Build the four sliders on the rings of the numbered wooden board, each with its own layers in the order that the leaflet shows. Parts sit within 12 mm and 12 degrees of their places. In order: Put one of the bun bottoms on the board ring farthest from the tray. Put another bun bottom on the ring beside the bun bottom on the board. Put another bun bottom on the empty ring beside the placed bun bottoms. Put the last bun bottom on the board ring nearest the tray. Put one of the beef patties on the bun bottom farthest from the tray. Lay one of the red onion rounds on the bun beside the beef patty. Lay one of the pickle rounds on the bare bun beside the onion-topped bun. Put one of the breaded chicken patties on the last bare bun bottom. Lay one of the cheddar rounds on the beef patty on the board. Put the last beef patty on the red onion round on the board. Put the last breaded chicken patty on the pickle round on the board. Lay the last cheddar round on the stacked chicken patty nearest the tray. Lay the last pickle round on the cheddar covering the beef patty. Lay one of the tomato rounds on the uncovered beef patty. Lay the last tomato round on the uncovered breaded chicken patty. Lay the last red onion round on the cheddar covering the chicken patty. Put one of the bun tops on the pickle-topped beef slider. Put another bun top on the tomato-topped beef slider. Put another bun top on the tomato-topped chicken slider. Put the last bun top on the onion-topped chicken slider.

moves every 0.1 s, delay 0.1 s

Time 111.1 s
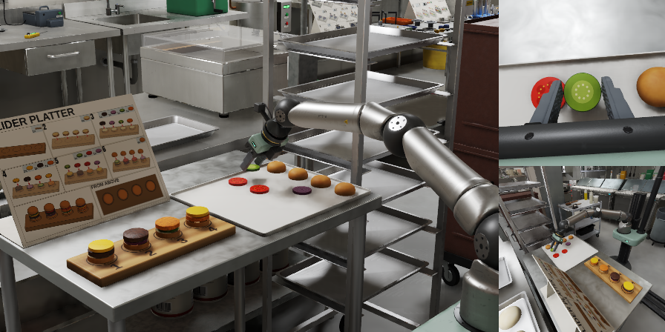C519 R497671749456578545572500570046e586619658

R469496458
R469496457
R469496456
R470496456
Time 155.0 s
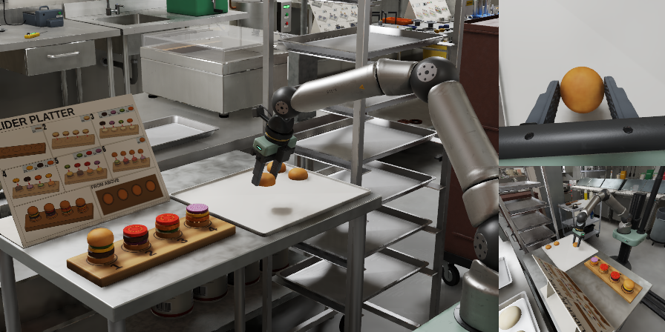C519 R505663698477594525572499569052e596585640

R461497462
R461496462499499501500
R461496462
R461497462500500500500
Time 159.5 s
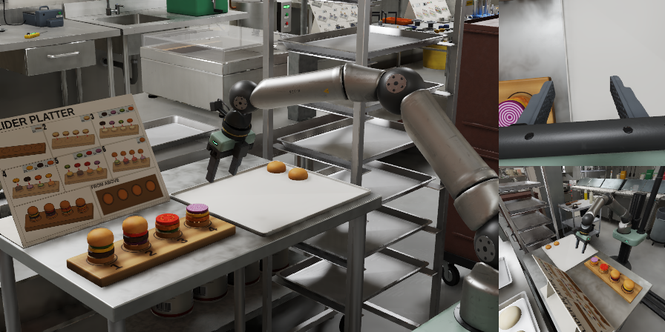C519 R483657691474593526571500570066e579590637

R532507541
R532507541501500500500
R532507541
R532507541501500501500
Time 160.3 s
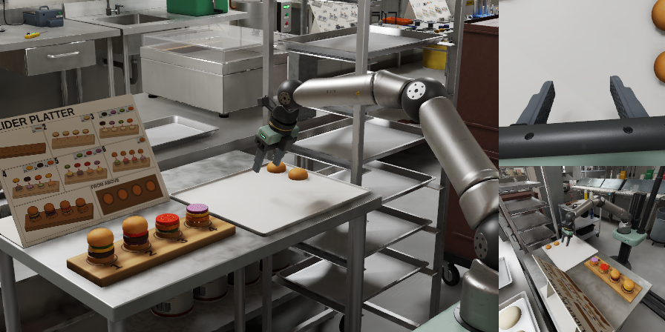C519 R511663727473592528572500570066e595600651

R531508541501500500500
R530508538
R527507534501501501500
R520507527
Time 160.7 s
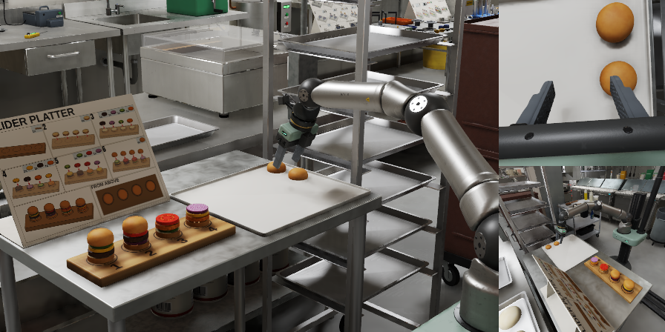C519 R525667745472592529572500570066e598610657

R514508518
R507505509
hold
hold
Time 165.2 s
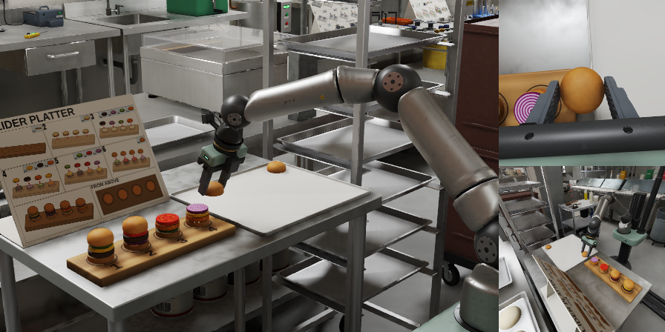C519 R473661676472591529571500570053e575588632

R467494456
R467495456
R468496457
R472503463
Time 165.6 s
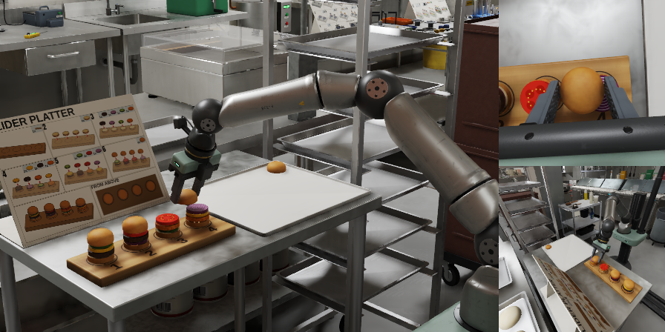C519 R459659656472591529571500570053e565589624

R479511472
R488513484
R495512493
hold
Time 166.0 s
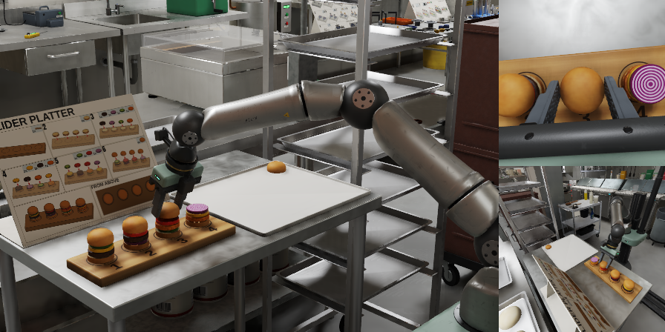C519 R451663646472591529572500570053e556593618

R500503500
hold
hold
R500500501500500500514
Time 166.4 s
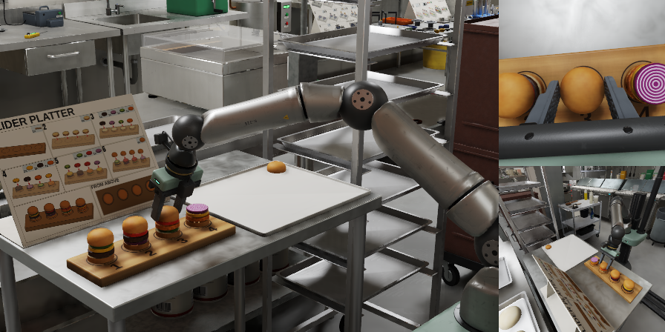C519 R451664645472591529571500570053e556593618

hold
hold
hold
R500498500
R500489500
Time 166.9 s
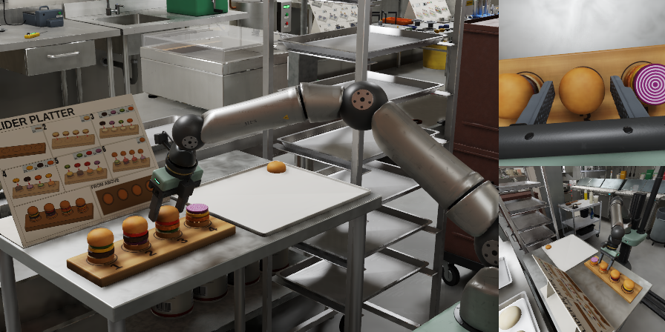C519 R451664646472591529571500570067e556593618

R501477502
R505467508
R509464517
R516476531501501501500
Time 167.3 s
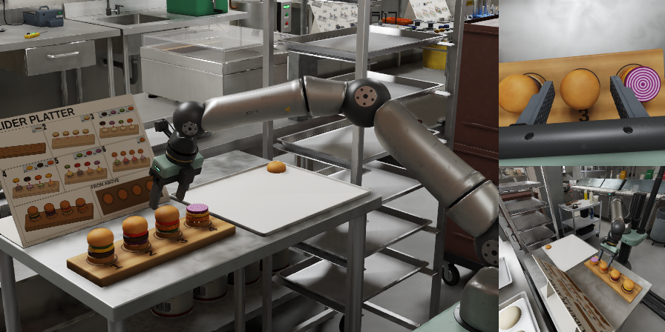C519 R452655647471591529571500570067e558591618

R522493542502501502500
R526504548502501502500
R526506548503501503500
R525508548503502503500
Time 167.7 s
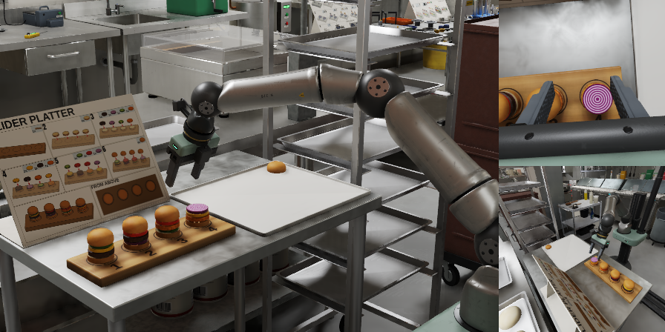C519 R461650664470590532572500569067e566588624

R526509548503502502500
R526509548503502502500
R526508548503502503500
R525508547504502503500
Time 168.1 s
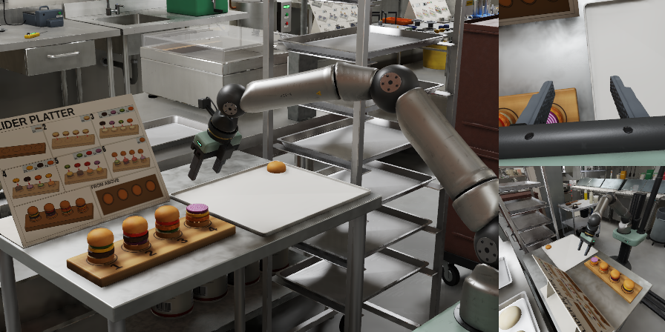C519 R472653685467587537574500567067e575588631

R525508547504502503500
R526508547504502504500
R526508549504502504500e514507514
R526508548504502503500
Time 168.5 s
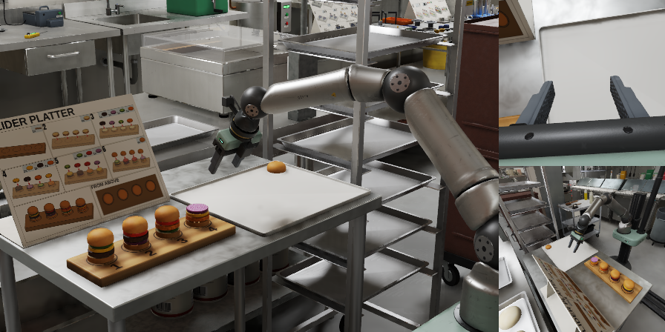C519 R483657707464583542576500565067e582590639

R525508547504502503500
R526508548504502503500
R526509548503502503500
R525508548503502503500
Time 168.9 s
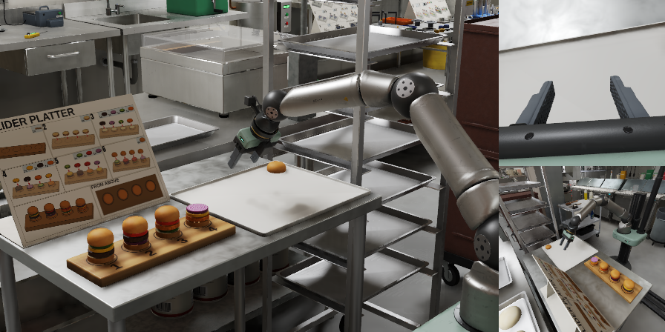C519 R495660728462579548578500562067e588596646

R526508548504502502500
R525508547504502502500
R525508547503502502500
R524508545503502502500
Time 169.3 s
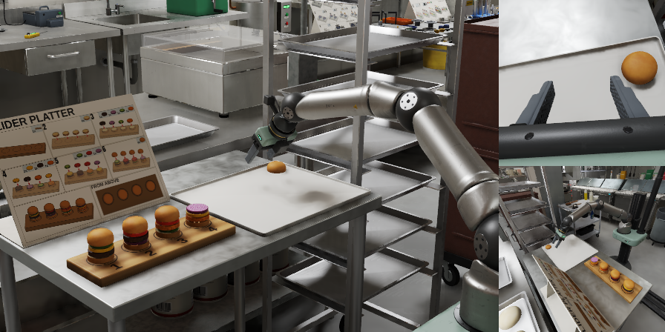C519 R506664749460575553580500560067e592606654

R521508540502501502500
R516508530
R512509522501501501500
R505505511
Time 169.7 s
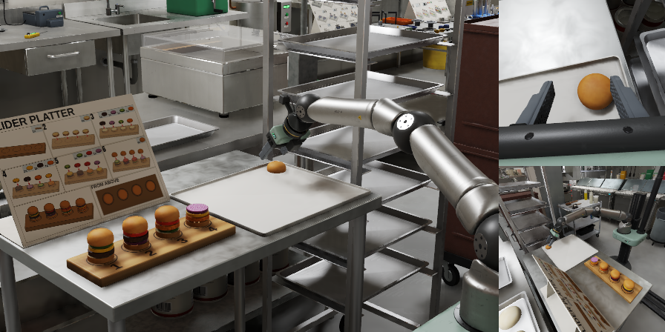C519 R516668766459573555581500559067e592621660

R501501503501500500500
hold
hold
R500512501
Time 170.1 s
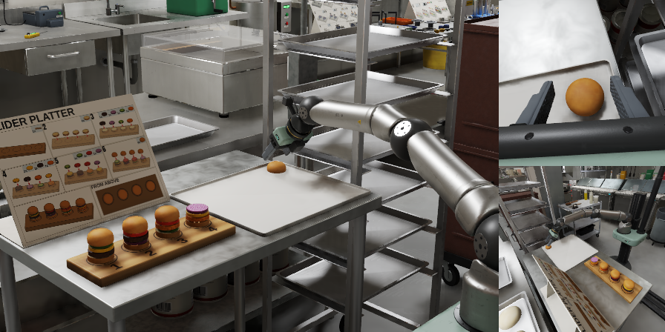C519 R517669769459572556581500559067e591624661

R500523501
R500523501
R500514500
R500508500
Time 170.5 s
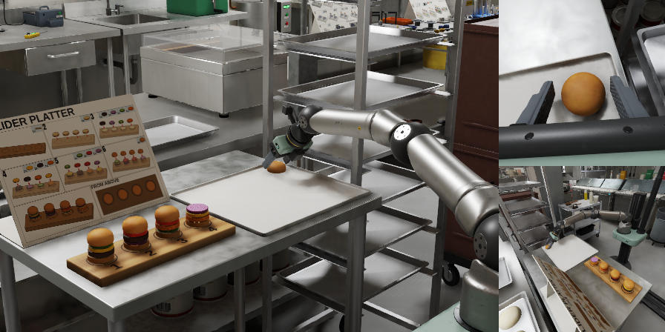C519 R517676769459572556581500559067e592627662

hold
hold
hold
R500499500500500500485
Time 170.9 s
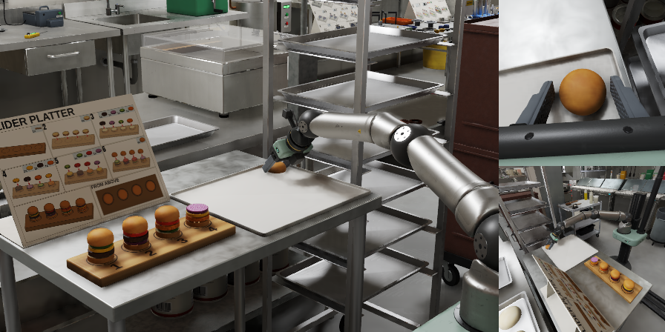C519 R517678769459572556581500559067e592628662

hold
R500500500
hold
R500493500
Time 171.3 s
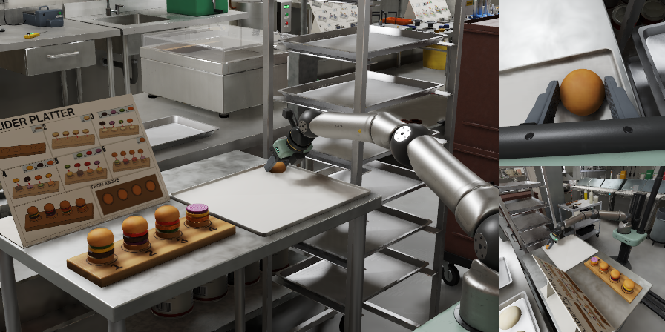C519 R517678769459572556581500559053e592628662

R500480500
R500477500
R500488500
hold
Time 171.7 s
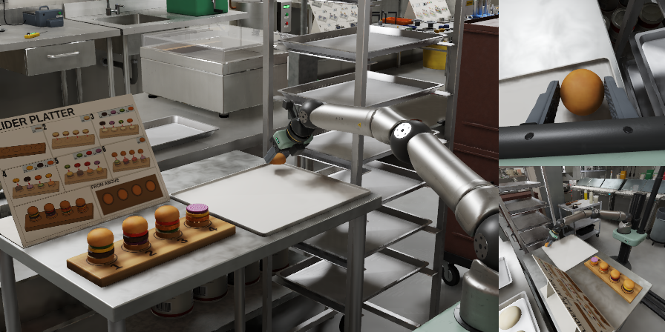C519 R517671769459572556581500559052e591626661

hold
R495495492
R491491482
R487490470e508462489
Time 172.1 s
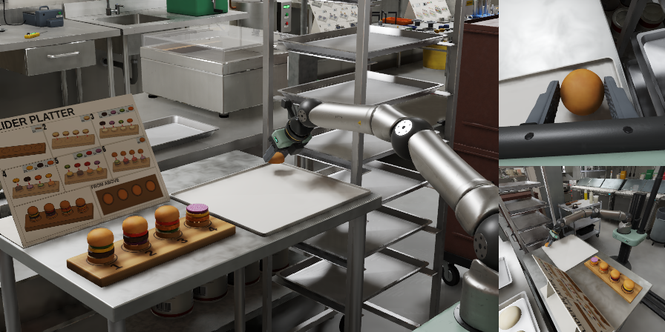C519 R515670767459572556581500559052e592624661

R483494461
R479496455
R478496453
R477496451
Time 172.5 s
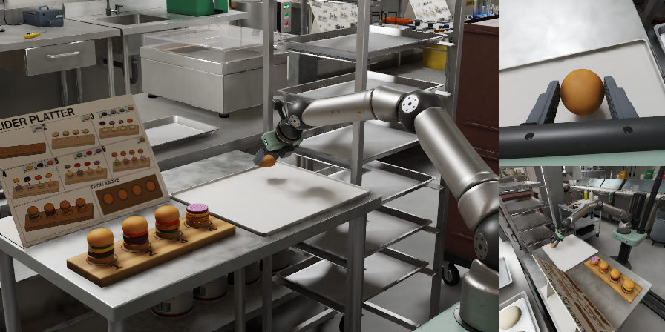C519 R508667749459572557581500558052e594606654

R478496451
R478496452
R477496452
R477496452
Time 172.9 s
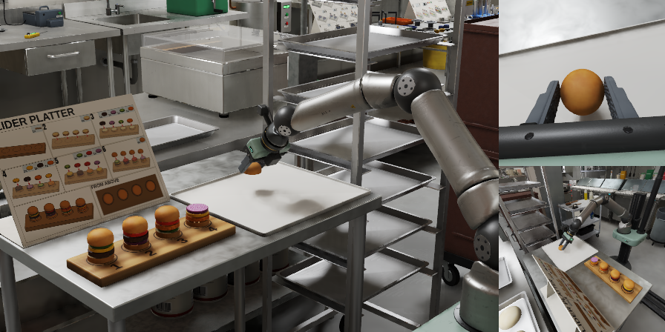C519 R498665728459572557581500558052e588592643

R477496452500499500500
R477495452e482481470
R478495451e482483470
R477496451e485487471
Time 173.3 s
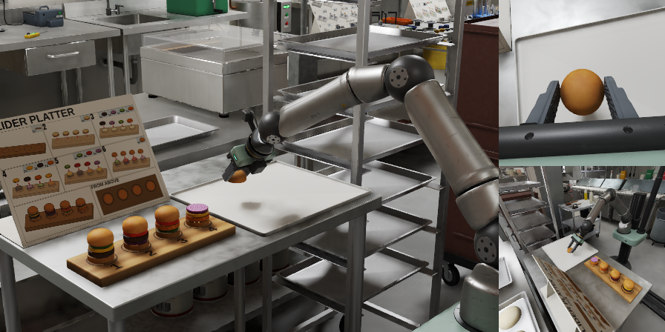C519 R488663707459571556581500559052e581582630

R478496452e486490473
R477496452e487491475
R478495452e487492476
R477496452e488494477
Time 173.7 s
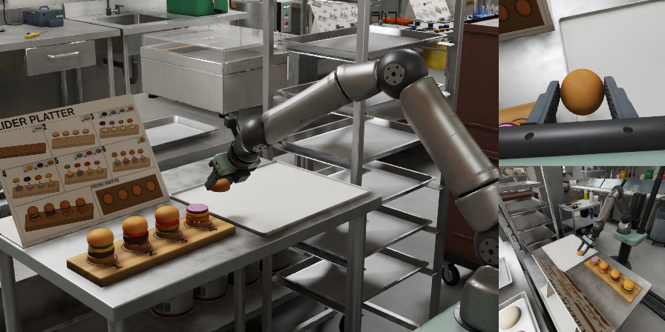C519 R478661685459572556581500559052e574577618

R478497453e489496479
R481501458e489499482
R484505466e489501486
R490509480499499500500e491502492
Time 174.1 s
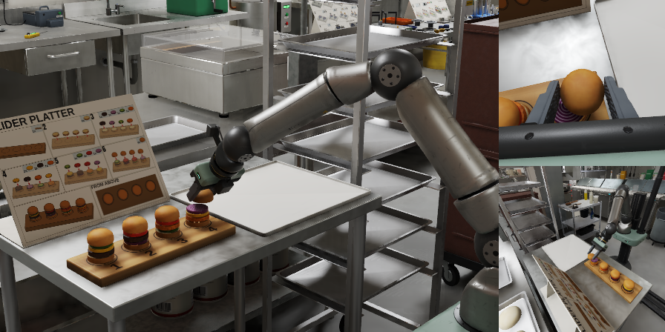C519 R469661666459572556581500559052e569575608

R496510491e494503497
R499507498
hold
hold
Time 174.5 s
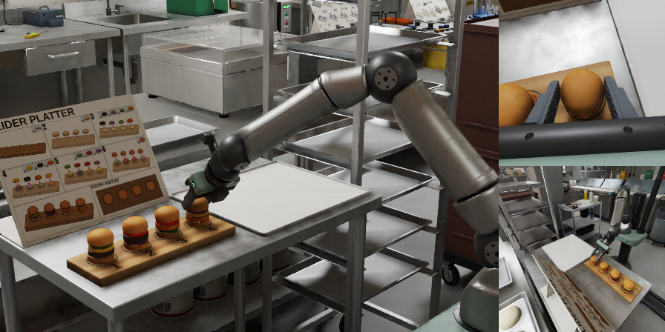C519 R467664662458572556580500560052e566576606

R500501500500500500514
hold
hold
R500500500
R501495499
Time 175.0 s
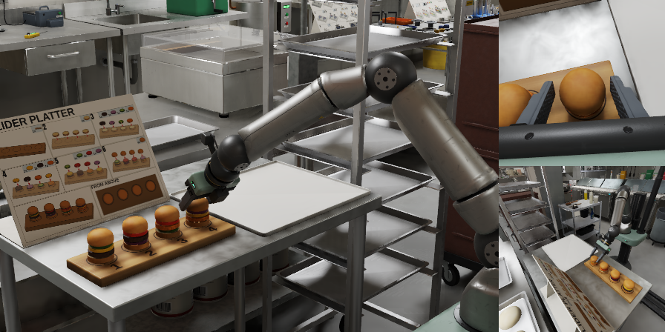C519 R467664662458572556580500560066e566576606

R502486498500500499500
R506478493498500498500
R512474484495500496500
R517477477492500494500
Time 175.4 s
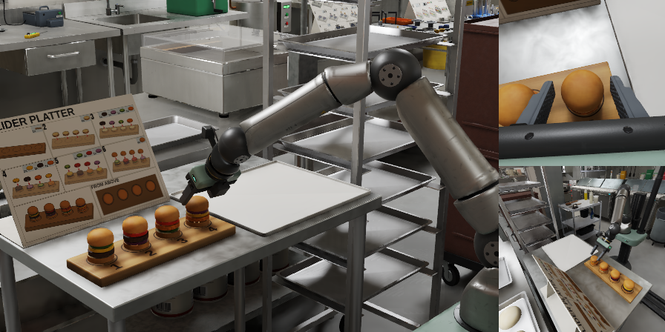C519 R468659660459573555580500560066e569574606

R520483473490500492500
R521489472488500491500
R521490472488500491500
R518491476491500493500
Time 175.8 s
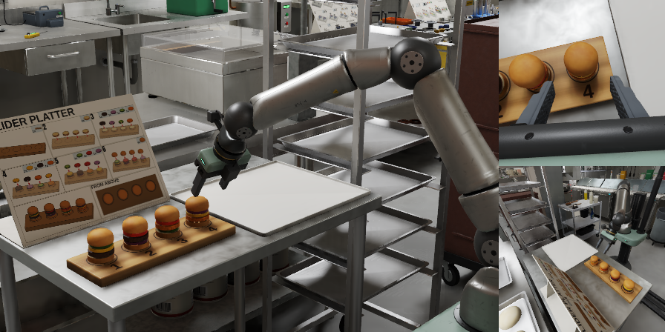C519 R476650649468584543580500560066e578569605

R514493480493500495500
R509496486496500497500
R504499495
hold
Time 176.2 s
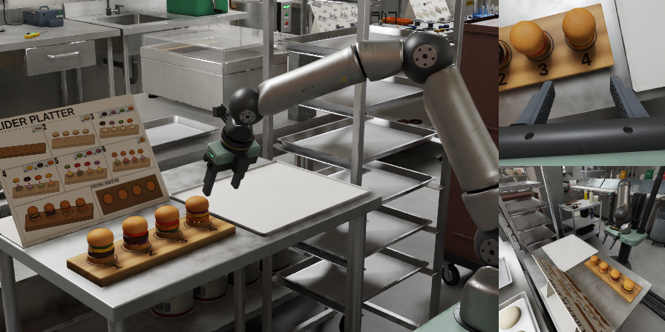C519 R483647640474590535580500560066e582566603

hold
hold
hold
hold
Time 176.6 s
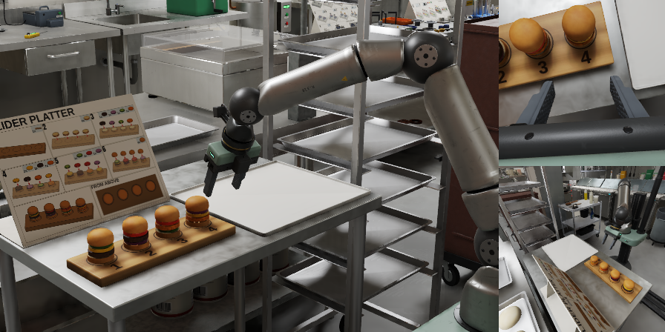C519 R483647640475590534580500560066e582566603

hold
hold
hold
hold
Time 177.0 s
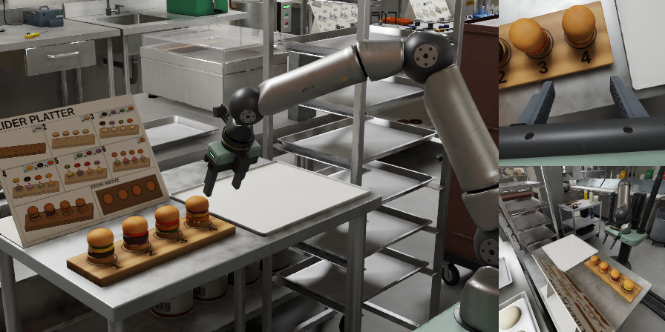C519 R483647640475590534580500560066e582566603

done
